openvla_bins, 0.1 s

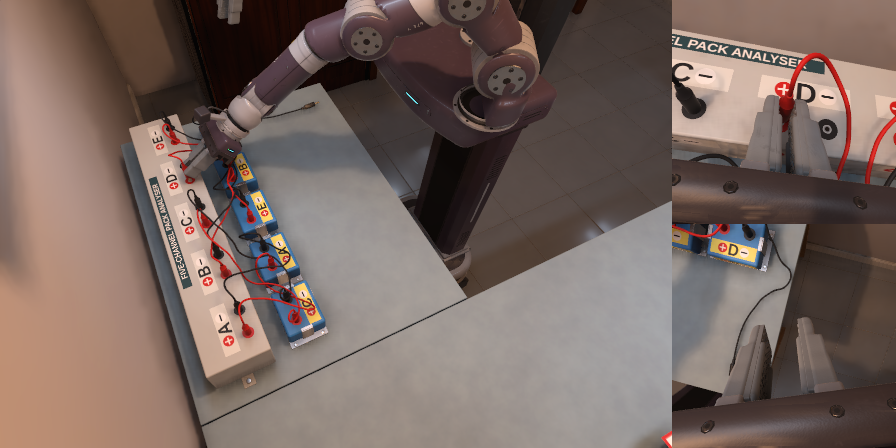R -253 -492 1044, -22 73 65, -76 -54 35, 25. L -318 -122 970, -73 61 29, -44 -75 50, 11. Base. Camera 870, 0 -54 -84

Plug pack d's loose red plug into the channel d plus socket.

128 128 128 128 128 128 68 128 130 131 128 128 128 0 128 128 128
